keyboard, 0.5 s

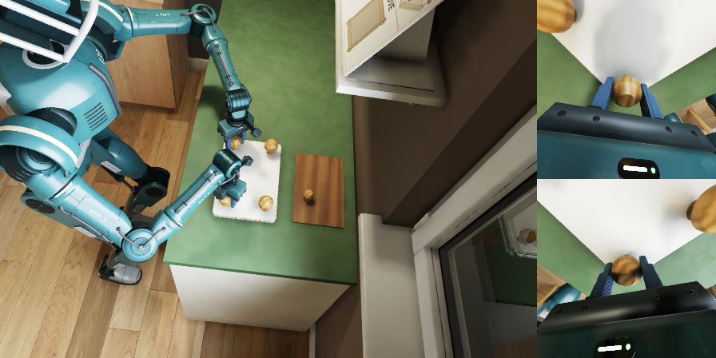R -10 1117 598, 1 100 1, 86 -1 -51, 44. L 7 1118 816, 0 100 -1, -82 -1 -58, 44. Base. Camera 1165, 9 85 52, 99 -11 0

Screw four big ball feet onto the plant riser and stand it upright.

R> k1 q29 z10 L> i1 q29 z11
